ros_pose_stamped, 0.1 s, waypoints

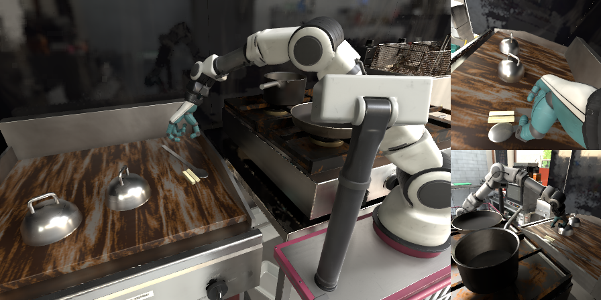R 769 385 126, -24 -11 -96, 22 96 -17, 21, tips 17 22 106, 17 72 107, 6 44 75, -10 40 66. Camera -6 533 497, 83 -32 -46, -36 -93 -1
pose: {position: {x: 0.7690, y: 0.3847, z: 0.1260}, orientation: {x: -0.123, y: -0.983, z: 0.072, w: 0.115}}
gripper: {position: 0.0213}
thumb: {thumb_x: 0.0169, thumb_y: 0.0216, thumb_z: 0.1059}
index: {index_x: 0.0170, index_y: 0.0721, index_z: 0.1074}
middle: {middle_x: 0.0061, middle_y: 0.0436, middle_z: 0.0746}
ring: {ring_x: -0.0102, ring_y: 0.0401, ring_z: 0.0662}

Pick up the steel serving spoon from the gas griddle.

pose: {position: {x: 0.7536, y: 0.3849, z: 0.1195}, orientation: {x: -0.225, y: -0.949, z: 0.138, w: 0.175}}
gripper: {position: 0.0215}
thumb: {thumb_x: 0.0166, thumb_y: 0.0213, thumb_z: 0.1068}
index: {index_x: 0.0170, index_y: 0.0721, index_z: 0.1073}
middle: {middle_x: 0.0061, middle_y: 0.0437, middle_z: 0.0747}
ring: {ring_x: -0.0103, ring_y: 0.0402, ring_z: 0.0666}
